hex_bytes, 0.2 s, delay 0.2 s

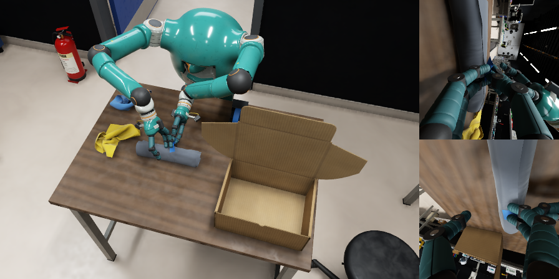R -176 1100 763, 29 87 -41, 37 29 88, 64, tips 0 -41 146, 12 40 147, -12 40 147. L -141 1113 830, -25 21 -94, -6 -98 -21, 0, tips 0 1 145, 12 -6 147, -12 -2 146. Base. Camera 1184, 1 80 60, 100 -1 0

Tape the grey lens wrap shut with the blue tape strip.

7F98008147838BC7C17A3800800800800800800800800800800800800800800800FFF800800800800800800800800800800800800
